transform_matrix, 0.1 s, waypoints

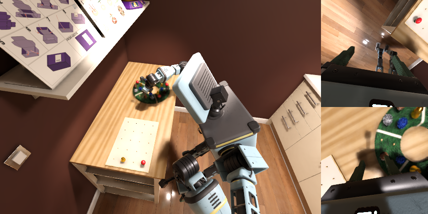R 443 -525 944, 32 -25 -91, -58 -82 2, 56. L 363 278 1104, 1 0 -100, 0 -100 0, 110. Base. Camera 499 458 1837, -14 -66 -73, -98 18 3
right matrix: 0.753 -0.575 0.320 0.443 -0.518 -0.818 -0.250 -0.525 0.406 0.023 -0.914 0.944; gripper: 0.056
left matrix: 1.000 0.001 0.008 0.363 0.001 -1.000 0.000 0.278 0.008 0.000 -1.000 1.104; gripper: 0.110
base: 0.000 0.000 0.000

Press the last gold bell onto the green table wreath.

right matrix: 0.825 -0.452 0.340 0.472 -0.406 -0.892 -0.199 -0.451 0.393 0.027 -0.919 0.948
left matrix: 1.000 0.001 0.000 0.364 0.001 -1.000 -0.001 0.278 0.000 0.001 -1.000 1.104
